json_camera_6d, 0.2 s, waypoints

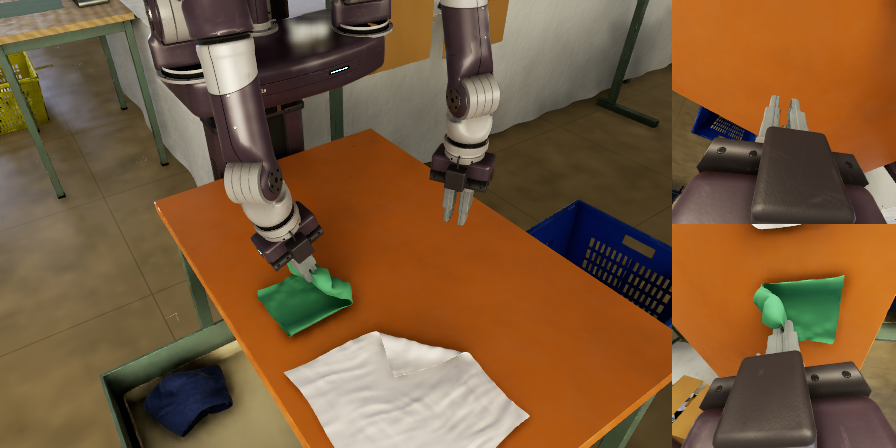R -47 77 873, 29 61 74, -76 62 -21, 3. L 213 -18 931, 3 79 62, -89 -26 38, 15. Base. Camera 1481, -3 -79 -62
{"right": {"position": [-0.047, 0.077, 0.873], "rotation": [0.585, 0.497, -0.641, -0.758, 0.616, -0.214], "gripper": 0.003}, "left": {"position": [0.213, -0.018, 0.931], "rotation": [-0.460, 0.557, -0.691, -0.887, -0.264, 0.378], "gripper": 0.015}, "base": [0.000, 0.000, 0.000]}

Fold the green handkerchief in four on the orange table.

{"right": {"position": [-0.067, 0.101, 0.872], "rotation": [0.587, 0.492, -0.644, -0.704, 0.703, -0.105], "gripper": 0.003}, "left": {"position": [0.213, -0.017, 0.931], "rotation": [-0.471, 0.547, -0.692, -0.881, -0.269, 0.388], "gripper": 0.015}, "base": [0.000, 0.000, 0.000]}
